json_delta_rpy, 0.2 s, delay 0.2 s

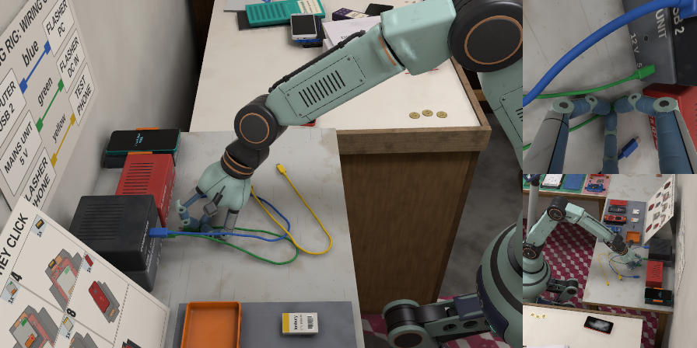R 600 -57 804, 50 8 -86, 56 -79 25, 7, tips 0 -8 133, 14 8 132, -8 6 133. Camera 497 613 1535, -1 -74 -67, -100 7 -5

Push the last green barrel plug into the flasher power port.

{"arm": {"position": {"x": 0.3, "y": 0.0, "z": 14.6}, "grip": 0.00}}
